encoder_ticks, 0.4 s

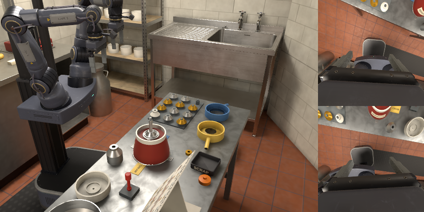R joints -1 4 17 89 -20 93 18, 389 -216 398, 0 0 -100, 0 -100 0, 110. L joints -40 11 -3 88 -16 93 38, 367 90 407, 0 0 -100, 0 -100 0, 110. Torso joints 494. Base. Camera 909 -1277 839, -19 85 -50, 98 22 -1
2037,2090,2244,3062,1819,3108,2255,110,1597,2173,2018,3044,1868,3111,2476,110,494,0,0,2048

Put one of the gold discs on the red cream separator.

2038,2091,2243,3061,1818,3108,2253,110,1597,2174,2018,3042,1869,3112,2476,110,494,6,-6,2043
